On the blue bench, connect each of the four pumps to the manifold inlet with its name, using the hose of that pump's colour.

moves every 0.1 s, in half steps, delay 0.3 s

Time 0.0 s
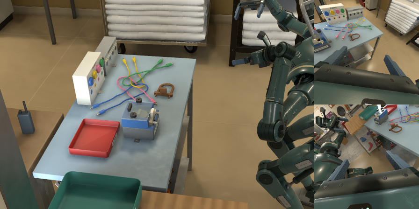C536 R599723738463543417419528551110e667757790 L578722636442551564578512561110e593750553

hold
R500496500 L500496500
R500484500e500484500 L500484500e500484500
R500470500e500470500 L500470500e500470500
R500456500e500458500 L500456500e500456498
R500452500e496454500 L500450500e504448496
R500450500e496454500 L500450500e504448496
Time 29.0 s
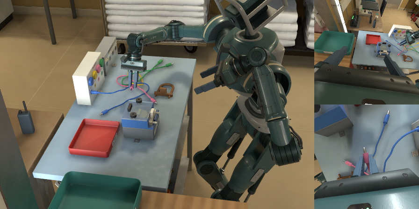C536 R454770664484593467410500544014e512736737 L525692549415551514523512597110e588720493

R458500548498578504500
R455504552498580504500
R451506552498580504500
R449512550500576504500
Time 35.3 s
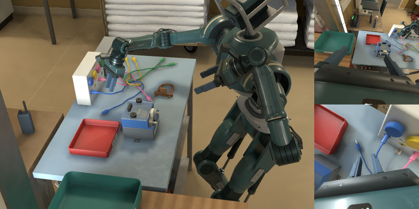C536 R430768650469592477441500581028e496739715 L525692549415551514523512597110e588720493

R498508498
R498506498
hold
hold
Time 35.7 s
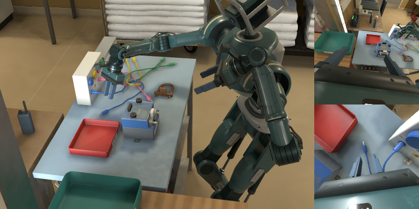C536 R429773646471592474435501576028e495741713 L525692549415551514523512597110e588720493

hold
R494522492
R489544483502498502500
R485560477
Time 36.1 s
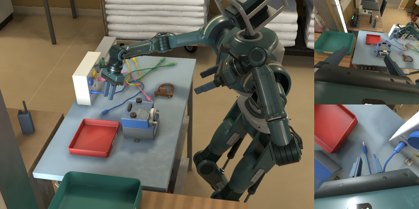C536 R429773646471592475435501576028e495741712 L525692549415551514523512597110e588720493

R483558479
R487548483
R491534490
R494520496
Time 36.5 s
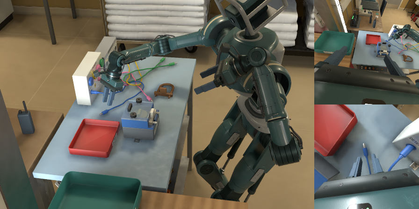C536 R426782642471592475434500575028e495745708 L525692549415551514523512597110e588720493

R496512496
hold
R500502500
hold
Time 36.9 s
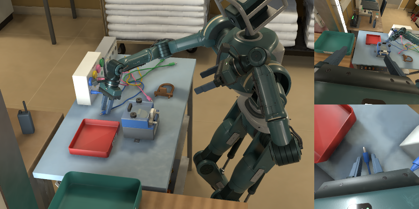C536 R424789640471592475434499575028e495746705 L525692549415551514523512597110e588720493

hold
hold
R500500500500500500472
hold
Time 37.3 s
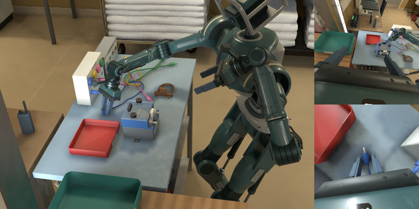C536 R424790640471592475434499575028e495746705 L525692549415551514523512597110e588720493

hold
hold
hold
hold
R500490500
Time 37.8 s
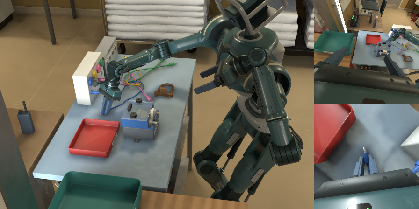C536 R424790640471592475434499575014e495746705 L525692549415551514523512597110e588720493

R502470502
R504446504500502500500
R506428506498506500500
R507414510498512500500
R509404520500516500500
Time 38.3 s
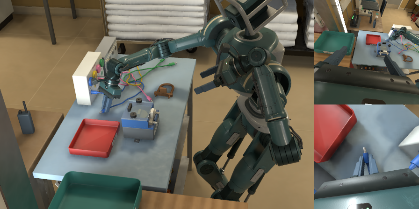C536 R425784641470592475434499576014e494744706 L525692549415551514523512597110e588720493

R514408539500518500500
R519424563500520502500
R522448583498522502500
R523472597498524500500
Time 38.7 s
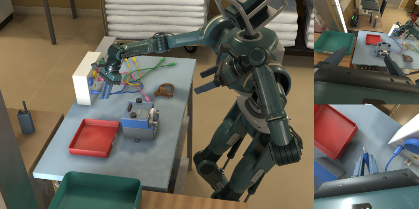C536 R427765645467592478443500582014e493737711 L525692549415551514523512597110e588720493

R525490603500524500500
R525500605500526502500
R525500607500526502500
R525500607500526502500
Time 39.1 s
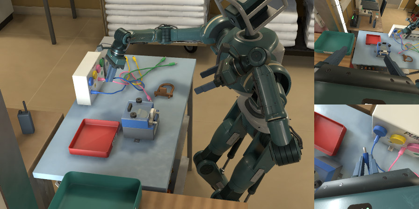C536 R432757665463591483458500591014e500734726 L525692549415551514523512597110e588720493

R523500605500528502500
R523500605500528502500
R525500605500526502500
R525500607500526502500
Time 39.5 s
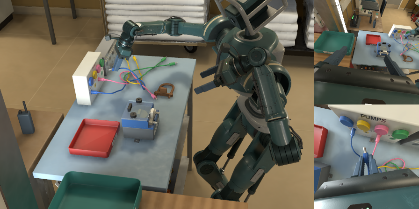C536 R437757688458590490477500597014e514731741 L525692549415551514523512597110e588720493

R525500607500526502500
R525500605500524502500
R521508605500522502500
R515522603500522500500
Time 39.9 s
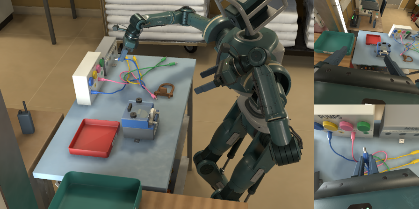C536 R442757710455589498496500600014e529721752 L525692549415551514523512597110e588720493

R504542588500520500500
R489562566500516502500
R482568541502512502500
R483558521502508500500
